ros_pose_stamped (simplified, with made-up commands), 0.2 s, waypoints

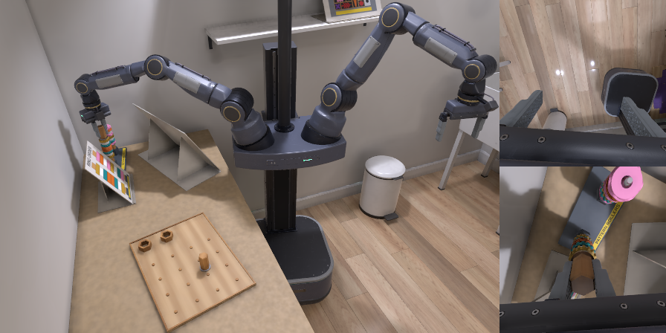R -75 -798 1000, 0 0 -100, -67 74 1, 25. L 387 497 1120, 0 0 -100, 0 -100 0, 110. Base. Camera 1331 -228 1730, -82 4 -57, 8 100 -5
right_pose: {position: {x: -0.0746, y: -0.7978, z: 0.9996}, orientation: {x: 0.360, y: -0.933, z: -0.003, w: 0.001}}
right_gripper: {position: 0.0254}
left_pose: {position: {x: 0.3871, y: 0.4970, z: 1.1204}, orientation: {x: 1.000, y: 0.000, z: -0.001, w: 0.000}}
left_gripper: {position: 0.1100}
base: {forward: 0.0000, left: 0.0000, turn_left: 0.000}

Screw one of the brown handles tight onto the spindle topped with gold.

right_pose: {position: {x: -0.0746, y: -0.7977, z: 0.9996}, orientation: {x: 0.336, y: -0.942, z: -0.003, w: 0.001}}
right_gripper: {position: 0.0003}
left_pose: {position: {x: 0.3871, y: 0.4969, z: 1.1204}, orientation: {x: 1.000, y: 0.000, z: 0.000, w: 0.001}}
